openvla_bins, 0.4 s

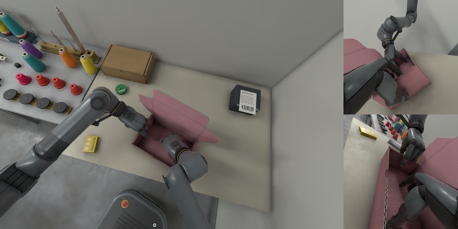R -11 151 673, -5 35 93, -53 -80 28, 65, tips 17 -11 122, 28 97 126, 6 44 75, -13 40 67. L -122 77 663, 25 47 84, -85 -31 43, 20, tips 16 -19 123, 25 -67 124, 6 -44 59, -13 -41 60. Base. Camera 695, 5 -38 -92

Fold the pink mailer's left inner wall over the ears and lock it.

128 128 128 128 128 128 133 128 128 128 128 128 128 128 128 128 128 128 128 127 116 103 128 128 128 76 128 124 128 127 127 128 128 127 138 128 128 131 128 128 128
